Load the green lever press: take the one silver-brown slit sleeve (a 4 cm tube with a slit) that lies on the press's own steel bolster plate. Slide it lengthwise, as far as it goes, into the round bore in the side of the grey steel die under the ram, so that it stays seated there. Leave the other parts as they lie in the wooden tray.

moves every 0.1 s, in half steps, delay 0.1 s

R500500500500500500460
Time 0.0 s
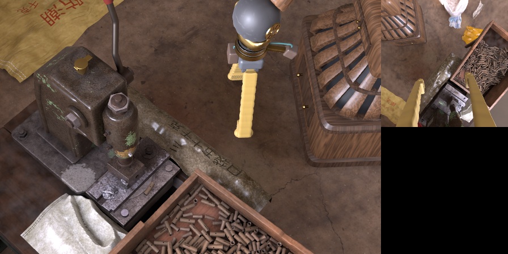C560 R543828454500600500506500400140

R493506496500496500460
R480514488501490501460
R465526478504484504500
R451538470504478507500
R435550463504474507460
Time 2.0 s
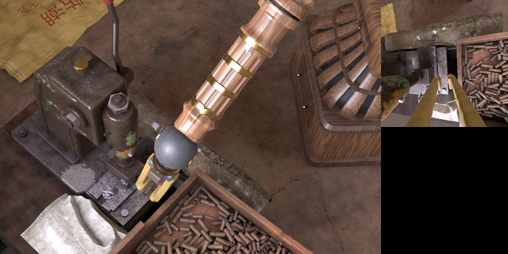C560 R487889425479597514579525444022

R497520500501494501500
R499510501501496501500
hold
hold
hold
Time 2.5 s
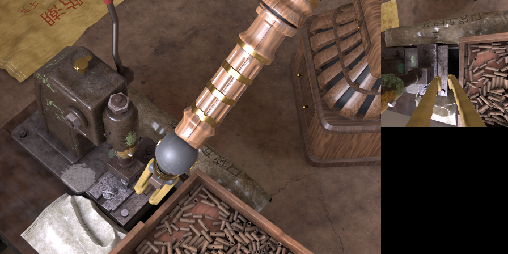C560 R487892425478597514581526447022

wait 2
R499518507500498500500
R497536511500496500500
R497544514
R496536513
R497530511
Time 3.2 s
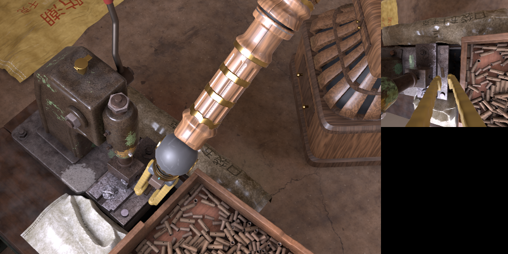C560 R486899427478597514582526449022

R500520506
R500512503
R500506500
R504504499
R506502497
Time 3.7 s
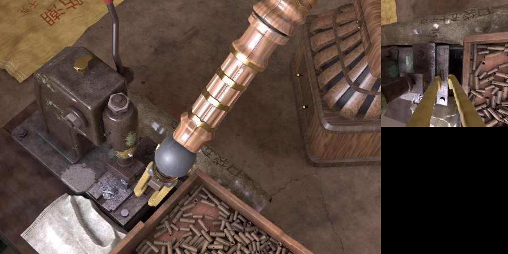C560 R486904428478597514582526448022

R507504496
R507506496
hold
hold
R501504499499500499483
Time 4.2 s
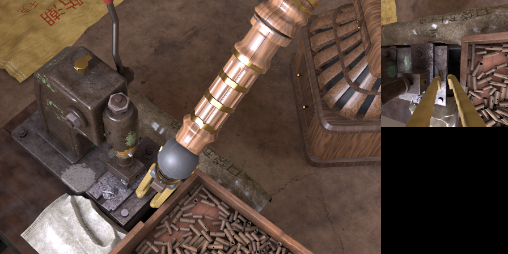C560 R487904428478596514582526449023

hold
hold
hold
hold
hold
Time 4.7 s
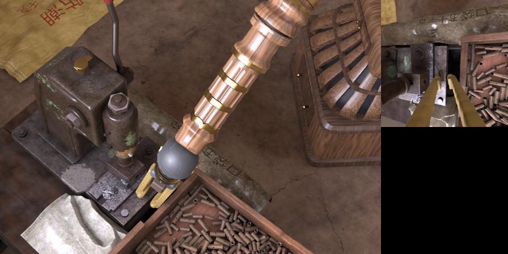C560 R487904428478597514582526448019

hold
hold
hold
R501508501500500500497
hold
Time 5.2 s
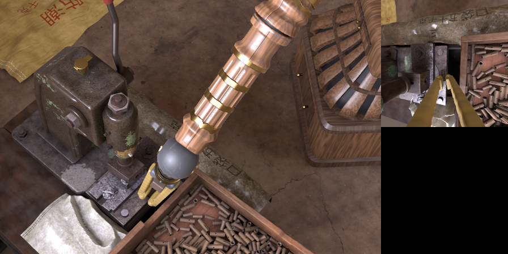C560 R487903428478597514582526449008

hold
hold
hold
hold
hold
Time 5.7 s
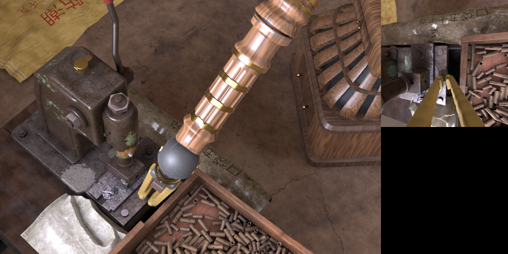C560 R487903428477596514582526449008

R500500500500500500500
hold
hold
hold
R501506501500500500509
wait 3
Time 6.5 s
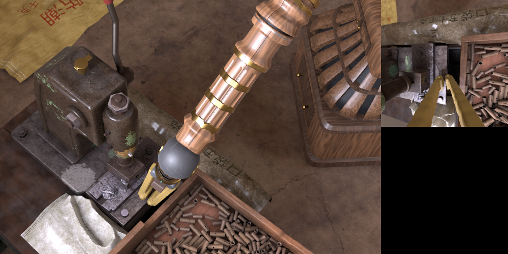C560 R487903427477596514582527449005

hold
hold
hold
R500502500503504503500
R500508500504508507500
